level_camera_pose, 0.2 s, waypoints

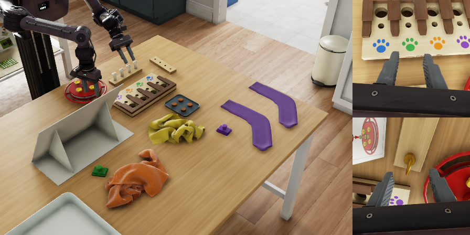R -401 1186 1609, 2 100 -2, -89 3 45, 52. L -245 1175 1866, 45 71 -55, -77 0 -64, 36. Base. Camera 2112, 0 64 77, 100 0 0
R400797652502600498411503545052 L439794716545571445423500436036 B500500500

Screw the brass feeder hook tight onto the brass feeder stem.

R400801651500600499415500553052
